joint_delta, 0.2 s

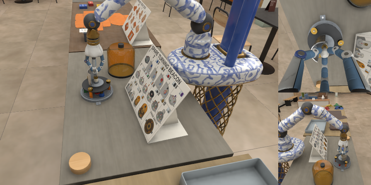R joints -3 48 -2 79 2 52 -144, 621 11 145, 3 -1 -100, -81 59 -2, 19, tips 0 -17 146, 14 8 147, -17 10 146. Torso joints 581. Base. Camera 633 984 722, -20 -77 -60, -97 22 4

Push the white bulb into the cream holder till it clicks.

R500502500500500498500485t500506497i493496497m507496497
